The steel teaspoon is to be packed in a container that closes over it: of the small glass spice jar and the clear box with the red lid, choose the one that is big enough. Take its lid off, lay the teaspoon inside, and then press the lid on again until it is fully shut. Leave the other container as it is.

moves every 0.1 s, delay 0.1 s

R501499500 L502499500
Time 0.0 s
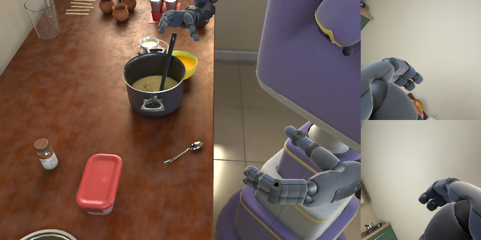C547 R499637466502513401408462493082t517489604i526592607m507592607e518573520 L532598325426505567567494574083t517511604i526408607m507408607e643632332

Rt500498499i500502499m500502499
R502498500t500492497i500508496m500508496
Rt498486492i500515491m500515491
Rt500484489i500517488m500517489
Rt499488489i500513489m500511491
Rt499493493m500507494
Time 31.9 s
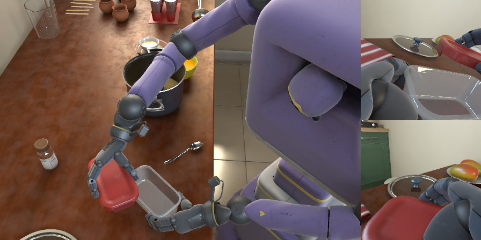C547 R453690371519579441410491458082t518485602i526594605m507594605e503654470 L490706363438547563571500570083t517511604i526408607m507408607e603665332

R467509503499513500500 L516491484e512497476
R473516502499512500500 L520485480e516493469
R478521502499511500500 L523478479499501500500e517488462
R484524502499510500500 L525471479497501498500
R489523502500508500500 L528468480496501497500
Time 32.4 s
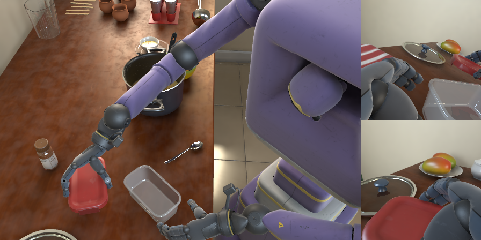C547 R437697372507577437403491478082t518485602i526594605m507594605e504657462 L499700354438548562571500570083t517511604i526408607m507408607e610662318

R494519501500505500500 L527468482496501496500
R497513500500503500500t499513503i500476503m500488503 L524473486496502496500
R499509500500502500500t499505501i500490502m500495501 L518479490497502497500e508478476
R501505500t499499500i500501500m500501500 L512486493498501498500e504484484
R501502501t499497498i500502498m500502498 L507493497
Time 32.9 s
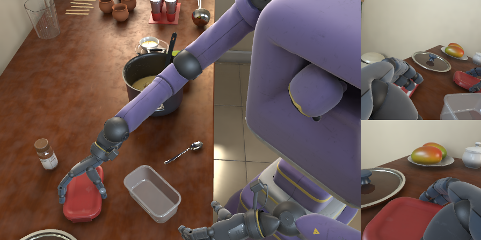C547 R432707372502577436401492487082t519485602i526595605m507595605e506659455 L512686345443556560572500569083t517511604i526408607m507408607e619650299

Rt498496497i500504497m500504497 L503497500
Rt499492494i500509493m500509493
Rt499492494m500510493
Rt498495496i500506496m500506495
Rt500499499m500502499
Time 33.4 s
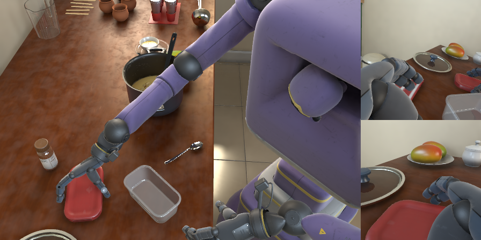C547 R432708372501577436401492488082t517476597i526604599m507604599e506660455 L513685344444558559573500569083t517511604i526408607m507408607e619648297

hold
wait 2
R501495500
R501490500
R502485501500499501500
R502480502500498501500t500503502i500494504m500494504
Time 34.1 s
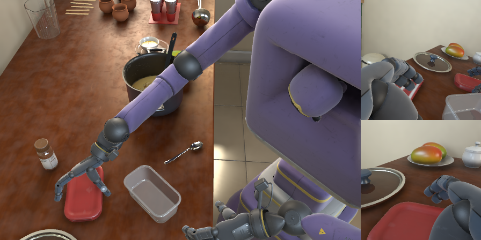C547 R432706372501577436401492488082t517475596i526606598m507606598e506660455 L513685344444557559573500569083t517511604i526408607m507408607e619648297

R503476503501495502500t500512508i500488508m500488508
R506474503502491503500i500488507m500488507
R508474503503487505500i500488505m500488505e485481519
R510475505503484506500t500510504i500488502m500488502
R512478507503483506500t500515503i500490501m500490501
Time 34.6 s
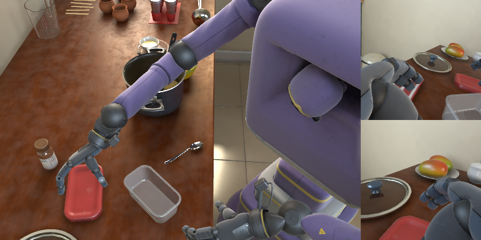C547 R435693374506580440405486471082t517486603i526591606m507591606e500652466 L513685344444557559573500569083t517511604i526408607m507408607e619648297

R514480507503483506500i500487500m500487500
R517484508504483506500t500511500i500488500m500488500
R520489510504483506500t500510500i500488500m500488500
R524494513503483506500t500511500i500488500m500488500
R527497514503483506500t500512500i500488500m500488500
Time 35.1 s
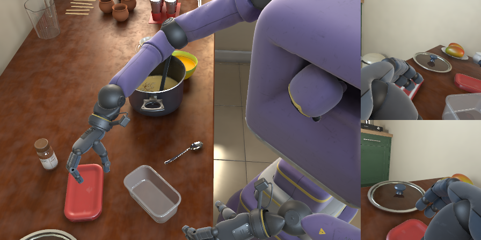C547 R443686378514584448419480445055t517503606i526574606m507574606e496643475 L513685344444557559573500569083t517511604i526408607m507408607e619648297

R528499514504482506500t500510500i500489500m500489500
R528498514504482506500t500510500i500495500m500495500
R528499514504483506500t500501500i500498500
R527499515504483506500t501512497i500490497m500494498
R527499515503483506500t500503499i500497499m500498499
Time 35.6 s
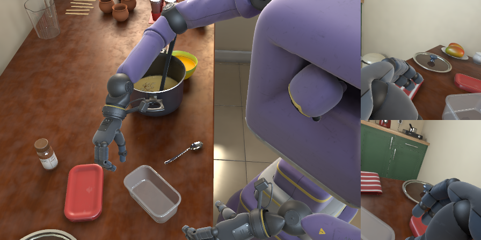C547 R459686388519590462447477419028t517517606i526561606m507561606e497636487 L513685344444557559573500569083t517511604i526408607m507408607e619648297

R528499514503483506500t501513497i500491497m500495499
R528499514504483506500t499498501i500503501m500503501
R527499515504483506500
R527500515504483506500
R528500515504483506500
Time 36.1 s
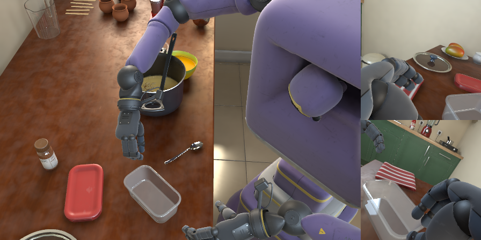C547 R472687395519594473475478406019t517523605i526558606m507558606e499633493 L513685344444558559573500569083t517511604i526408607m507408607e619648297

R528499515504483506500
R528499515504483506500t500499500
R528500514504483506500
R527501514504483506500
R525504513504483506500
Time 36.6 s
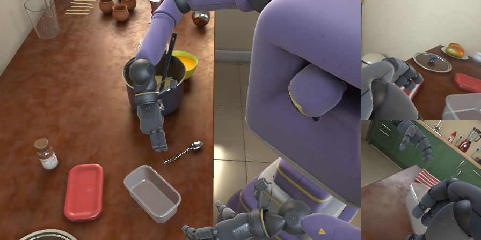C547 R487687404514598486509485402023t517521605i526560606m507560606e500628498 L513685345444558559573500569083t517511604i526408607m507408607e619648297

R524507512503483506500
R522512511503483506500
R518516509504484506500e499505495
R515517507504486505500
R512516506503487505500
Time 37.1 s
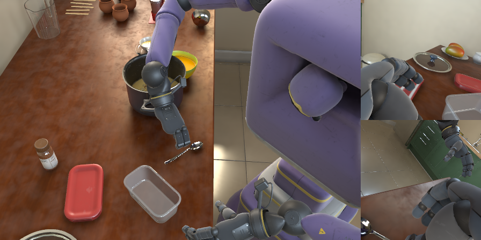C547 R499693410506600496541494409023t517520605i526560606m507560606e500628499 L513685344444558559573500569083t517511604i526408607m507408607e619648298

R510512504502491504500
R506506502501495502500
R504502502501497501500
R502500501
hold
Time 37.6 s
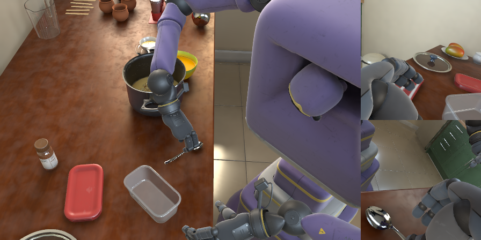C547 R503699413500600500555500416023t517520605i526560606m507560606e501631497 L513685345444558559573500569083t517511604i526408607m507408607e619648298

hold
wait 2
R501501500500501500500t500502500i500499500
R501505501t501506499i500497499m500499500
R501509502500501500500t500502500i500499500m500500501
R501512501500502500500t500504499i500497499m500499500
